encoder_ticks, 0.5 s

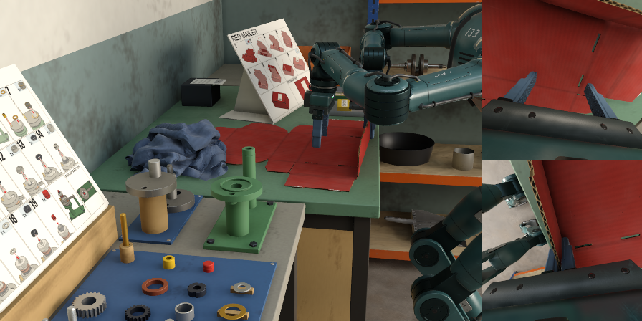R joints 86 21 -92 114 -95 88 6, 351 -23 20, 0 0 -100, 100 -6 0, 3. L joints 81 36 -77 101 81 -98 60, 469 138 57, 5 0 -100, 6 100 1, 88. Torso joints 285. Base. Camera 309 1572 523, 23 -91 -34, -97 -24 -3
3027,2289,999,3343,968,3053,2117,3,2965,2456,1171,3198,2970,938,2733,88,285,0,0,2048

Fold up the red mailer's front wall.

3026,2289,998,3341,967,3053,2115,0,2999,2436,1148,3120,2746,1063,2760,72,286,0,0,2048
